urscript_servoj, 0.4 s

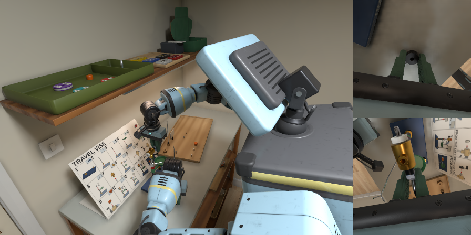R joints 120 10 -110 69 -71 84 -36, 545 -62 223, 0 -7 -100, 100 2 -1, 13. L joints 71 14 -79 93 -120 94 2, 408 10 14, -1 0 -100, -96 -28 1, 24. Torso joints 494. Base. Camera 86 508 782, 45 -75 -48, -87 -49 -4
servoj([2.0905, 0.1689, -1.9217, 1.2059, -1.2306, 1.4628, -0.6308]) # right
rq_move(225) # right
servoj([1.2433, 0.2388, -1.3773, 1.6289, -2.1009, 1.6407, 0.0289]) # left
rq_move(199) # left
set_torso([0.494])
set_base([0.000, 0.000, 0.0000])

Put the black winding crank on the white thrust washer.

rq_move(255) # right
servoj([1.2779, 0.2438, -1.3507, 1.6677, -2.0626, 1.6886, 0.0490]) # left
rq_move(255) # left
